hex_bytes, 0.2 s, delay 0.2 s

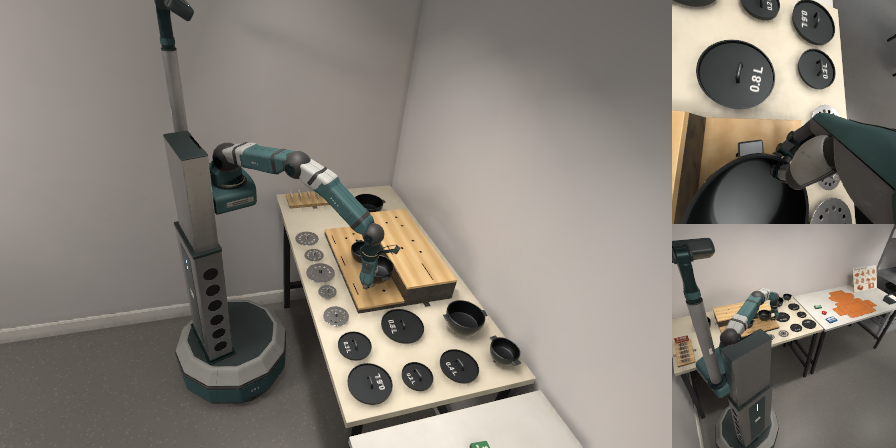R 209 1055 1161, 25 80 55, -35 60 -72, 1, tips 15 38 123, 24 55 126, 7 55 125. Base. Camera 1151, 4 57 82, 100 -7 0

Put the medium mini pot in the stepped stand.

80280B804800800800FFF800800800800800800800800800800800800
